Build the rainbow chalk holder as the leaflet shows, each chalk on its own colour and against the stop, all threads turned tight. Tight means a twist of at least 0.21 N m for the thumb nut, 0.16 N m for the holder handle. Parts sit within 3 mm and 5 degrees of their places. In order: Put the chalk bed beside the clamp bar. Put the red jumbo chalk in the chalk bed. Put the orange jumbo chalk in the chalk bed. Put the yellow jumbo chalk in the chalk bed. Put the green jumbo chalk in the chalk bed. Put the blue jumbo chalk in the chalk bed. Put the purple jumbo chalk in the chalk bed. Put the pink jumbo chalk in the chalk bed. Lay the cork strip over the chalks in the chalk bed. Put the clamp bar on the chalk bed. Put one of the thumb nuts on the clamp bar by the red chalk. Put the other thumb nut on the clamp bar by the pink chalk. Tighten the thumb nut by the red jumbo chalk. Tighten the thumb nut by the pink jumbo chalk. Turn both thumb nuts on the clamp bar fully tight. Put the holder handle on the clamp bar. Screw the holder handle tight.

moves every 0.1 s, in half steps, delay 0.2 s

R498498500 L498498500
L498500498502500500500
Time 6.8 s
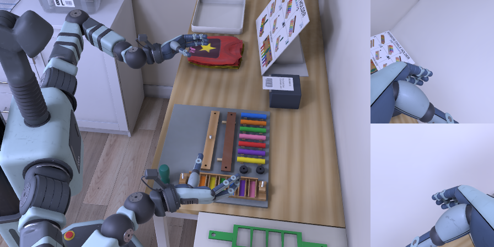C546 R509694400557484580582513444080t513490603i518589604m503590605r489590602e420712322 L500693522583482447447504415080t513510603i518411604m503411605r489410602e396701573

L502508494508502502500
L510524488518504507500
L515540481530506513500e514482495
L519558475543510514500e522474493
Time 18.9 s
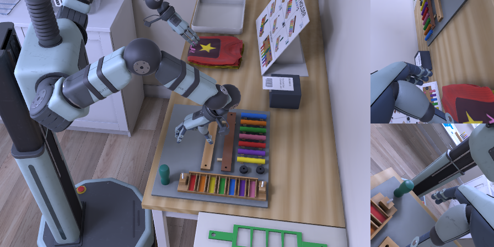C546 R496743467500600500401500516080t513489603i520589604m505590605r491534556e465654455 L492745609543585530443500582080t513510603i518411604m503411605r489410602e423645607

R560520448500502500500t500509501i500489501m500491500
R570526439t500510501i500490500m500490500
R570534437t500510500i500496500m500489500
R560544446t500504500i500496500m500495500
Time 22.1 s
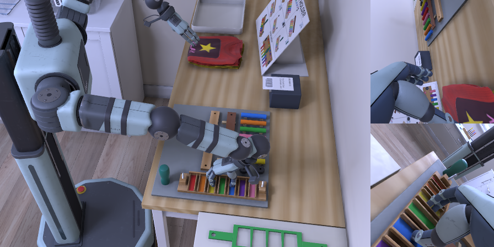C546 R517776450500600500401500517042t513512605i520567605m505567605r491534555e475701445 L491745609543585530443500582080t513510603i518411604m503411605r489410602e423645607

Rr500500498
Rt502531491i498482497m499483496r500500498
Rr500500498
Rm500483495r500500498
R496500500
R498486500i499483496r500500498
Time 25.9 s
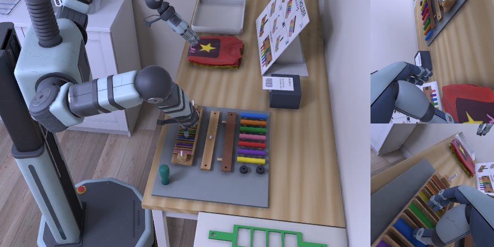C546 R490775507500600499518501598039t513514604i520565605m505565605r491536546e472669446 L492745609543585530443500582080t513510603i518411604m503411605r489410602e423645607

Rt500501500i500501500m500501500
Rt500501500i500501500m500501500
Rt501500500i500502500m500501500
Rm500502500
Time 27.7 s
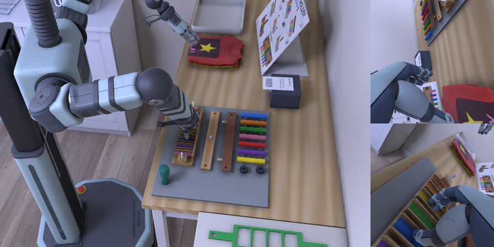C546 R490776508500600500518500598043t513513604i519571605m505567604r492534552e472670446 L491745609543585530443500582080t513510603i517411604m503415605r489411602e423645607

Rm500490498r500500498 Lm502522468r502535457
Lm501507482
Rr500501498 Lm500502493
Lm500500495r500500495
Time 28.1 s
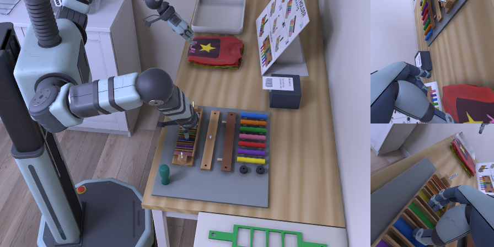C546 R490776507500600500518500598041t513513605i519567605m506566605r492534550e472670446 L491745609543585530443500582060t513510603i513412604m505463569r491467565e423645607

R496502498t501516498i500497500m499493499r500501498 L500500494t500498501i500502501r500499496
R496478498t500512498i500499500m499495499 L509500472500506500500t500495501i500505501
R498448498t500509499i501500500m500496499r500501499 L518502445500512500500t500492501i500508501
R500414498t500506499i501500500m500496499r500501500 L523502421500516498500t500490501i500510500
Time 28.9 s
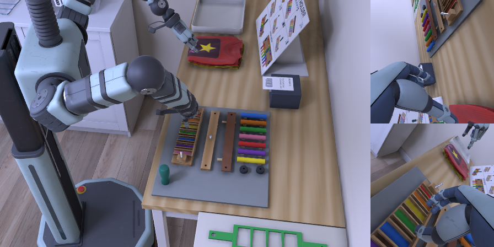C546 R490757507501600500518500598035t513519604i520568605m505564604r492536548e464653441 L498746591547585524454500589040t513498606i513426605m505463562r492466556e432645600

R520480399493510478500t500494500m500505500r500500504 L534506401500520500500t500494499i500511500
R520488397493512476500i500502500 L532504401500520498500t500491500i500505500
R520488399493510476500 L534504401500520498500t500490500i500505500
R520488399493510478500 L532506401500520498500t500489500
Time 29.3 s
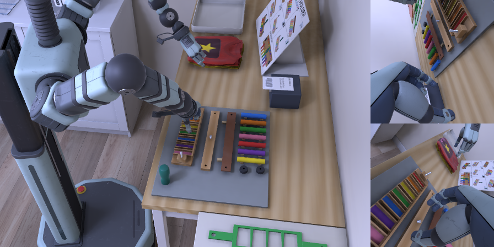C546 R495750487515599495525502597050t513508605i520571605m505571606r492534555e455647428 L506748568551584518467500595028t513492605i513440606m505463562r492466556e442647590

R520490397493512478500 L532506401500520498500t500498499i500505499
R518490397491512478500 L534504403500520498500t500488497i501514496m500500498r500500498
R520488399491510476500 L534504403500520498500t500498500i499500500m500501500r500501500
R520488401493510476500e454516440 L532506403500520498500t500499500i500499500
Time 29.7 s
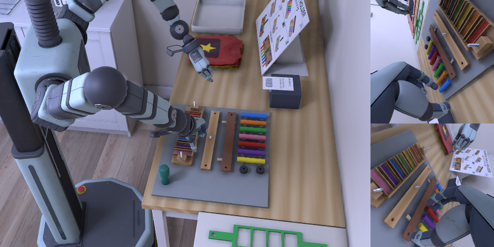C546 R500748465531594488533501594051t513508605i520571605m505571605r492534556e445647414 L513749546554584510482500598016t513482604i513445605m505463562r492466556e451651578

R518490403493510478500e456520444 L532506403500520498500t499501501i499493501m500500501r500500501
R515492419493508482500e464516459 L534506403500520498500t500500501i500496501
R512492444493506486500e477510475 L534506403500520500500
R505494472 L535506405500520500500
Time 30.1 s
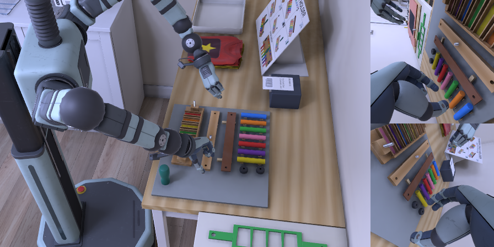C546 R505746443544587480540500592051t513508605i520571605m505571605r492534556e435650402 L521751524555583502497500600012t513479604i513445605m505464562r492466556e457657566

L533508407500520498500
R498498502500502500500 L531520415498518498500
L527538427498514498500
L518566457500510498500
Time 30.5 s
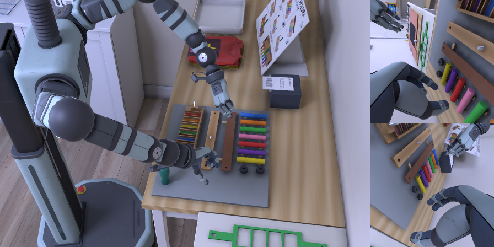C546 R506745437548585478542500591051t513508605i520571605m505571605r492534556e433651401 L529753502555583493512500599013t513479605i513443606m505463562r492466556e462668554

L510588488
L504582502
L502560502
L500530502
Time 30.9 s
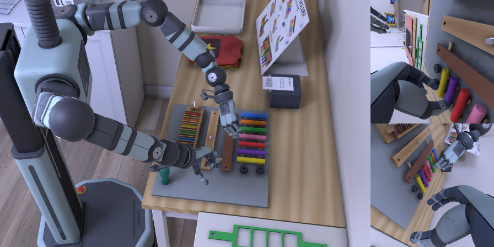C546 R506745437548585477543500590051t513508605i520571605m505571605r492534556e433650401 L533769494555583490518500598013t513479605i513443606m505463562r492466556e466686550

hold
hold
hold
hold
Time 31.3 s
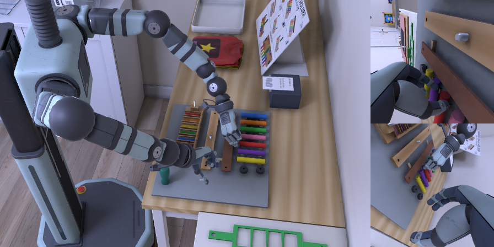C546 R506745437548585477543500590051t513508605i520571605m505571605r492534556e433650401 L533774494555583490518500598013t513479605i513443606m505463562r492466556e466690549

hold
R498498504 L498498504
R498496506
R498496504
hold
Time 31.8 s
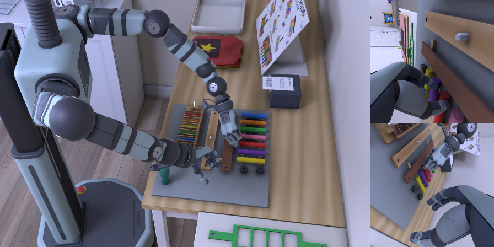C546 R506745438548585477543500590051t513508605i520571605m505571605r492534556e433650401 L533774495555583490518500598013t513479605i513443606m505463562r492466556e466690550

hold
L506510500498496500500
L512520500498494498500t500496500i500502500
L508516500t500493500i500506500
L502504502500498500500
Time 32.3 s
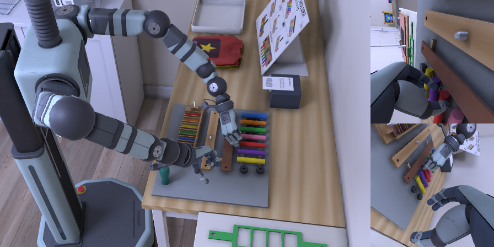C546 R506745438548585477543500590051t513508605i520571605m505571605r492534556e433650401 L535776494555583491516501599013t513479605i513443606m505463562r492466556e466693549

Lt500494500i500506500
Lt500497499i500503499
L498500500t501488496i502513496m500500499r500500499
Lt502478491i504522491m500500497r500500497
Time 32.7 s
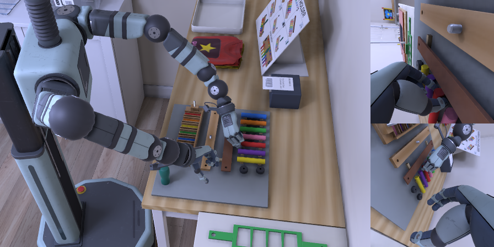C546 R506745438548585477543500590051t513508605i520571605m505571605r492534556e433650401 L535777495556583491514501599006t513474605i513447606m505463562r492466556e466694549

Lt502471486i505528486
L498498502m500500497r500500498
Lt503471487m500500497r500500498
Lt502475490i504524489r500500498
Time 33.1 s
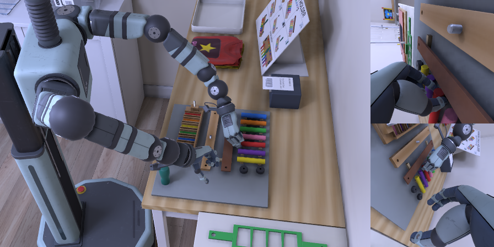C546 R506745438548585477543500590051t513508605i520571605m505571605r492534556e434650401 L535777495556583492514501599004t513473604i513449605m505463560r492466553e466694549

Lt502478492i503521491m500500497r500500498
Lt502480492i503519492r500500498
L498494502t501486495i501513495m500500498r500500498
L494474504t501483494i500516493m500500498r500500498
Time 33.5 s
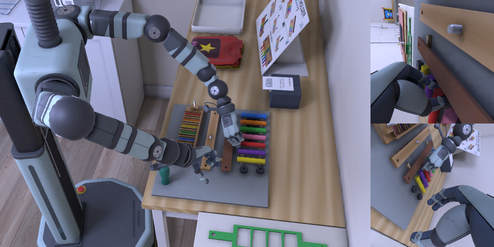C546 R506745438548585477543500590051t513508605i520571605m505571605r492534556e433650401 L536777494556583491514501599004t513473605i515448606m505463556r492466551e466694549

L486450509t501481493i501520492m500500498r500499498
L459448528500500498500t501487496i501514495e497422526
L430464547m500499498r500499499
L414478559498502498500t503487496r500499499
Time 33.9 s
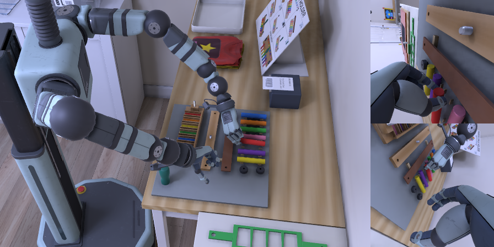C546 R507745438548585477543500590051t513508605i520571605m505571605r492534556e433650401 L534771496556582491514500599004t513472604i517448606m505463554r492465548e466683552

L410490561498502498500t503483494i502517494
L410494559500500498500t503480493i504519493r500499499
L412496559t502478491i504521491
L410494557500502498500t502475490i503524489
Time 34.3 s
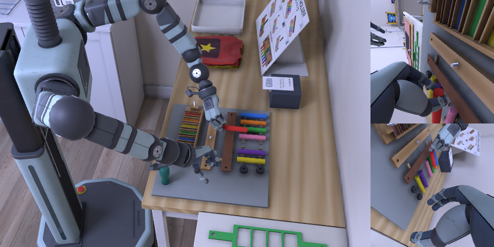C546 R506745438548585477543500590051t513508605i520571605m505571605r492534556e434650401 L516767508558581490515501599005t514473605i513448605m505462552r492464547e463668560

L410494557t503477491i501523490
L410494559t503486496i501515495
L412494559500502498500i501514496
L414494557t502485495i502515495
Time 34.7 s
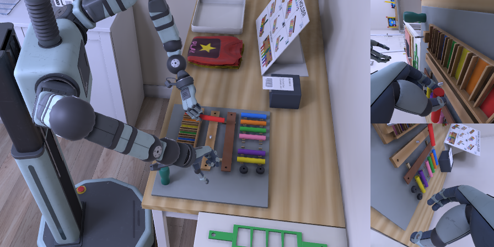C546 R506745438548585477543500590051t513508605i520571605m505571605r492534556e434650401 L497766521559580490516500599005t513473605i513448606m505462552r492464547e459662569

L418498553t501486495i503514495
L445510540
L477522525i502514495
L494518510t500486496
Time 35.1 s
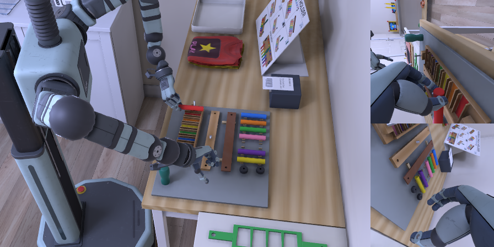C546 R506745438548585477543500590051t513508605i520571605m505571605r492534556e434650401 L479765532560580490516500599005t514473605i514448606m505462552r492464547e457662580

L498506502500500498500
hold
hold
L498498502
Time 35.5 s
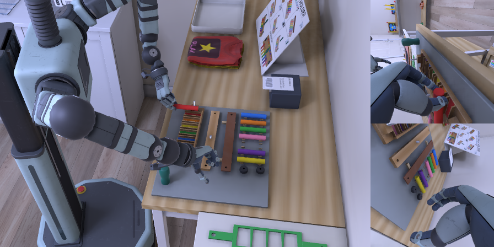C546 R507745438548585477543500590051t513508605i520571605m505571605r492534556e434650401 L478768534560579490517500599005t514473605i513448606m505462552r492464547e458665582

hold
L498492504500502500500
L494480506500504500500
L496484506500504500500
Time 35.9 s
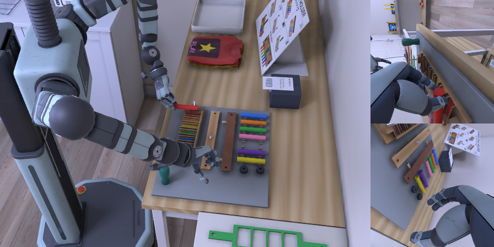C546 R506745438548585477543500590051t513508605i520571605m505571605r492534556e434650401 L478768535560579490517500599005t514473605i513448606m505462552r492464547e457664582

L504506504
L508518502
hold
hold
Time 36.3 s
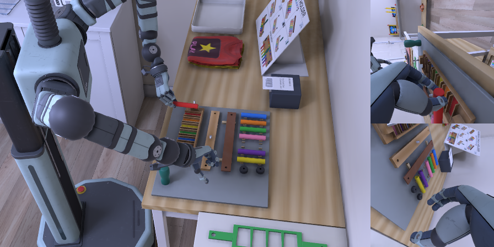C546 R506745438548585477543500590051t513508605i520571605m505571605r492534556e434650401 L479767535560579488519500598005t514473605i513448606m505462552r492464547e457664582

hold
hold
hold
hold
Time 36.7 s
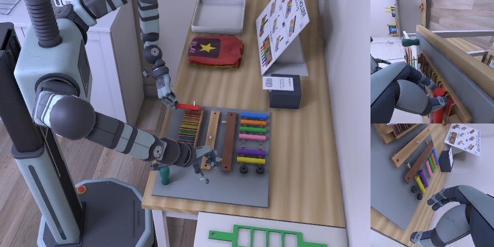C546 R506745438548585477543500590051t513508605i520571605m505571605r492534556e434650401 L479768535560579488519500598005t514473605i513448606m505462552r492464547e457664582

L500500500
Lt499486495
hold
hold
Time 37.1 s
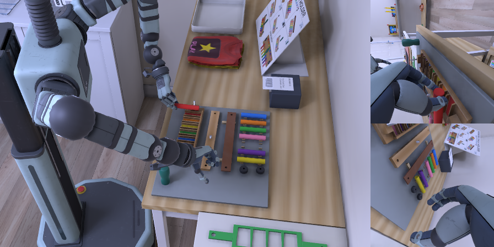C546 R506745438548585477543500590051t513508605i520571605m505571605r492534556e434650401 L479768535560579488519500598005t514473605i513448606m505462552r492464547e457664582

L502516498500506500500
L506530496500512500500
L508532496
L506524498498504500500t501490497i502511497
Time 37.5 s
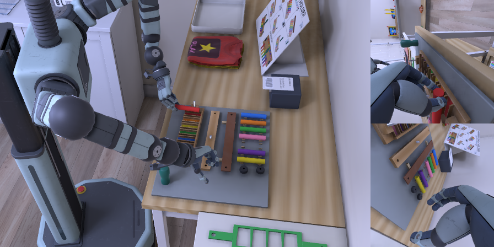C546 R506745438548585477543500590051t513508605i520571605m505571605r492534556e434650401 L480771534559580486523500597005t512473605i513448606m505462552r492464547e459668581

L502512500t500496499i500504499
Lt500501500i500499500
hold
Lt500501500
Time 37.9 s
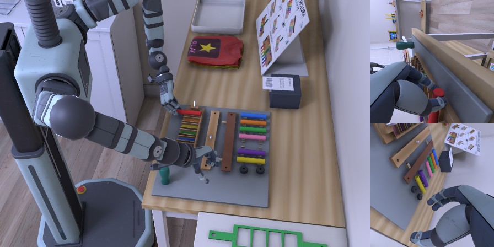C546 R506745438548585477543500590051t513508605i520571605m505571605r492534556e434650401 L481775534558580484525501597007t513474605i513447606m505462552r492464547e460671581

Li500499500
Lt500503500i500497500
hold
Lt500502500m500500502r500501502
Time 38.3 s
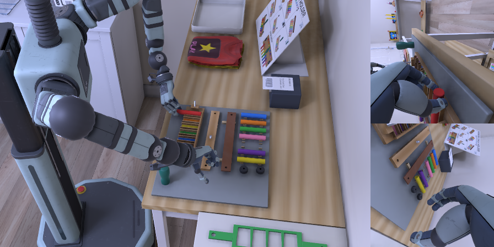C546 R506745438548585477543500590051t513508605i520571605m505571605r492534556e434650401 L481775534559580484525501597009t513476605i513445606m505462552r492464547e460671581

Li500500499m500501506r500502505
Lt500499500m500501507r500502505
Li500501500r500501505
Lm500499503r500500504
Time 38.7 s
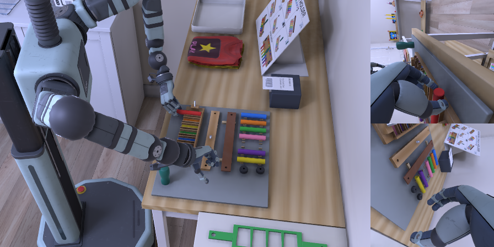C546 R506745438548585477543500590051t513508605i520571605m505571605r492534556e434650401 L481775534559580484525501597011t512477605i513444605m505463557r492466551e460671581

Lm500500502r500500503
Lm500500502
L496494500
L494468500m500500502
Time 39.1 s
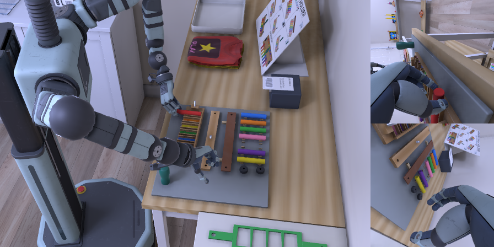C546 R506745438548585477543500590051t513508605i520571605m505571605r492534556e434650401 L481775534559580484525501597010t513477605i513444606m505463561r492466555e460671581

L500444500t500501500
L532438493500498500500t500502500i500499500
L570446485500496502500
L595462480502494502500
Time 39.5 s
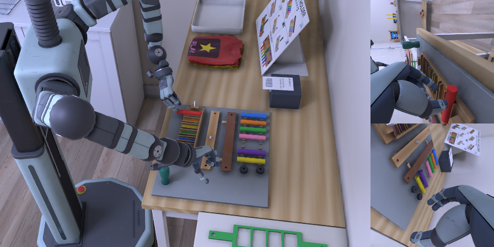C546 R506745438548585477543500590051t513508605i520571605m505571605r492534556e434650401 L484765533559580485524501597011t512477605i513444606m505463562r492466555e457662580

L603478478502494502500
L607490478500494502500
L605498478500494502500
L605504478500496502500
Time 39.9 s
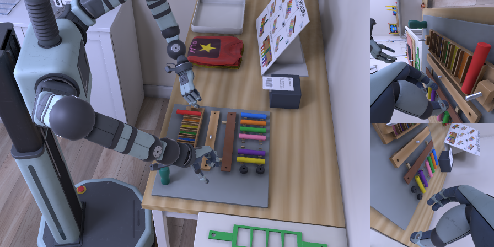C546 R507745438548585477543500590051t513508605i520571605m505571605r492534556e434650401 L506760528557581488520500598013t512479605i513443606m505463562r492466555e458660572

L603512478500496502500
L597530480500494502500
L587544483
L560550488500498500500
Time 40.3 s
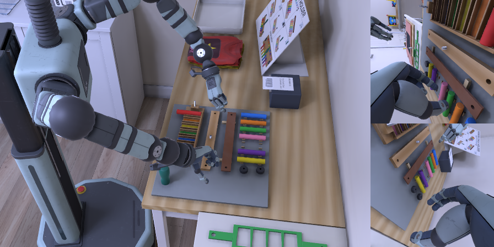C546 R506745438548585477543500590051t513508605i520571605m505571605r492534556e434650401 L529763523556583490516500599013t512479605i513443606m505463562r492466555e464673567

L530548495
L510528500
L500508502
L498498502
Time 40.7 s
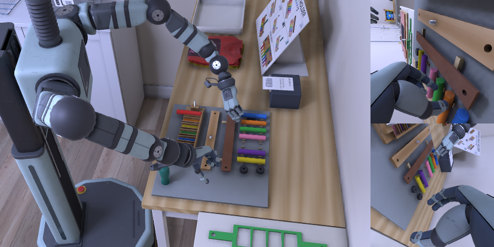C546 R507745438548585477543500590051t513508605i520571605m505571605r492534556e433650401 L538773521555583491515500599013t512479605i513443606m505463562r492466555e466689565

hold
L498500502
L502508502500498500500
L506516502
L506518500
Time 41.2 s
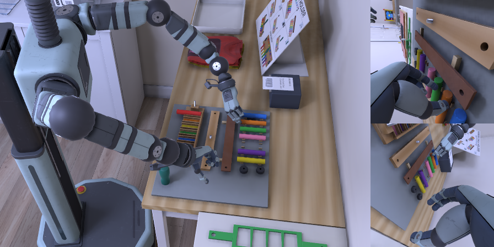C546 R506745438548585477543500590051t513508605i520571605m505571605r492534556e433650401 L538773521556583491515500599013t512479605i513443606m505463562r492466555e467690565

L506514500
L502508500
hold
hold
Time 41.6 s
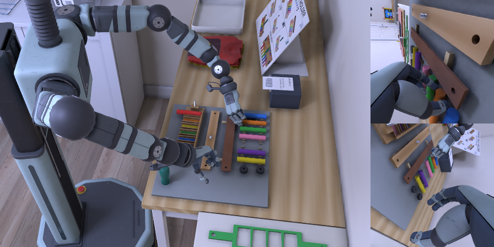C546 R506745438548585477543500590051t513508605i520571605m505571605r492534556e433650401 L540777521555583492514500599013t512479605i513443606m505463562r492466555e467695564

Lt500497500i500503500
L498498502t500493500i500506500
Li500506500
Lt500494500i500505500
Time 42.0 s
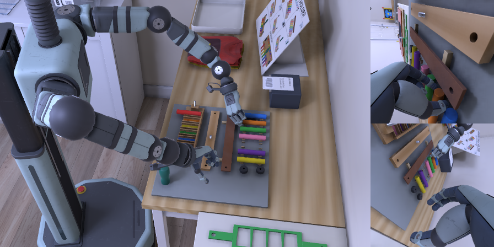C546 R506745438548585477543500590051t513508605i520571605m505571605r492534556e433650401 L540777521555583492514500599010t512477605i513445606m505463562r492466555e467695564

Lt500494498i501508498
Lt502483494i503518493m500500498r500500498
Lt503474488i505526487m500500497
Lt503471487i505527486r500500498
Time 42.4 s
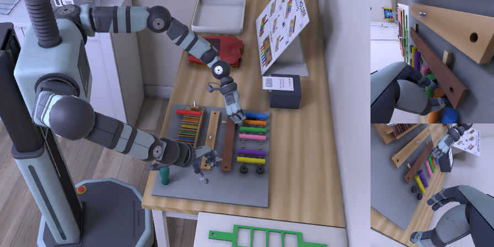C546 R506745438548585477543500590051t513508605i520571605m505571605r492534556e434650401 L540777521556583492514500599006t513474605i513448606m505463562r492466555e467695564

Lt503472487m500500497r500500498
Lr500500498
Lm500500497r500500498
hold
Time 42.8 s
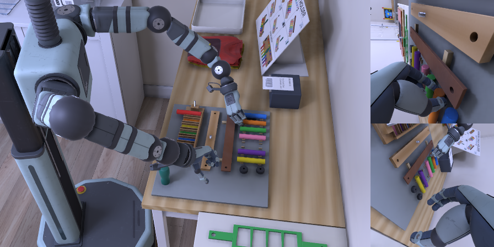C546 R506745438548585477543500590051t513508605i520571605m505571605r492534556e434650401 L540777521556583492514500599004t513473604i514449606m505463559r492466552e467695565

Lm500500497r500500498
L496494500
L492470502
L482446503500500498500t504473488m500500498r500499498
L446448506e493416518
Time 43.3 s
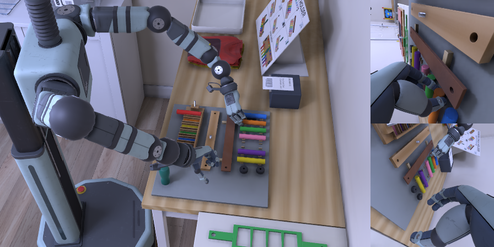C546 R507745438548585477543500590051t513508605i520571605m505571605r492534556e434650401 L540776521555583492514500599004t513473604i514449606m505463555r492466549e467692565

L408466509498502498500e485412521
L390480512498502498500e482424513
L388490512500502498500m500499499r500499499e480436511
L388494512
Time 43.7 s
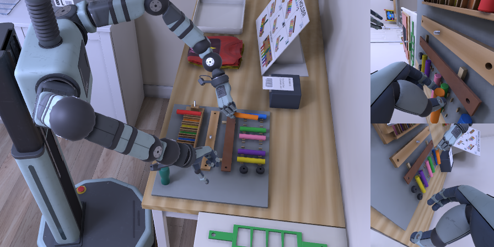C546 R506745438548585477543500590051t513508605i520571605m505571605r492534556e433650401 L526767523557582491515501599004t513473604i514449606m505463553r492465548e464673568

L388494510500502498500
L386494510
L386494510500502498500
L388494512
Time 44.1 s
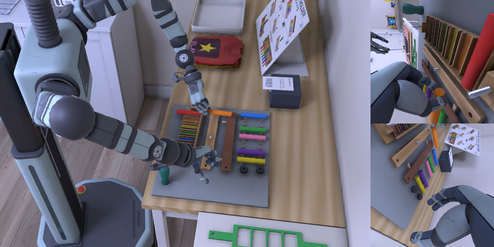C546 R506745438548585477543500590051t513508605i520571605m505571605r492534556e433650401 L502766525559580490516500599005t513473604i514449606m505462552r492464547e459663570

L396496510498502500500
L428508507498502500500
L464520503500502498500
L486518501
